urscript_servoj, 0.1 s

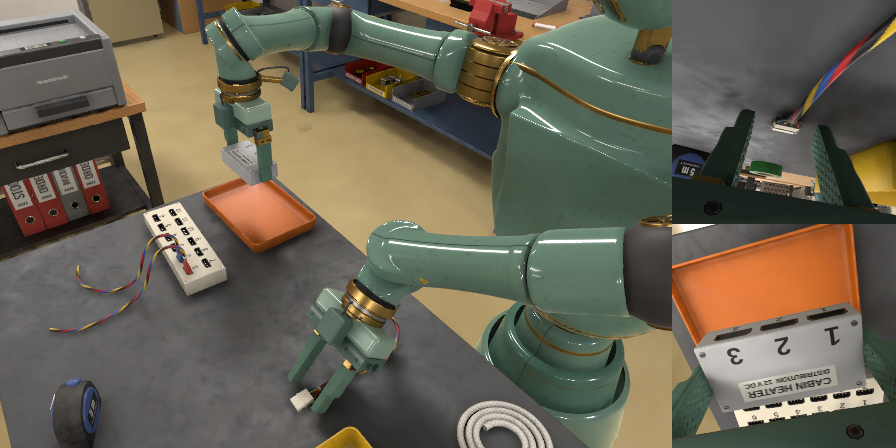R joints 112 73 -88 100 138 -124 69, 478 -427 990, 1 2 -100, -2 100 2, 104. L joints 112 -2 -119 86 -146 76 -96, 607 -46 878, 68 1 -74, -1 100 0, 46. Torso joints 244. Camera 812 291 1455, -47 -64 -61, -81 59 0
servoj([1.9564, 1.2797, -1.5439, 1.7384, 2.4166, -2.1560, 1.2034]) # right
rq_move(14) # right
servoj([1.9561, -0.0432, -2.0851, 1.4994, -2.5428, 1.3331, -1.6735]) # left
rq_move(149) # left
set_torso([0.244])

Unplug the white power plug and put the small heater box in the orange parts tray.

servoj([1.8501, 1.3422, -1.5406, 1.7815, 2.2964, -2.0253, 1.1023]) # right
rq_move(36) # right
servoj([2.0004, -0.0313, -2.0699, 1.5455, -2.5208, 1.3583, -1.6778]) # left
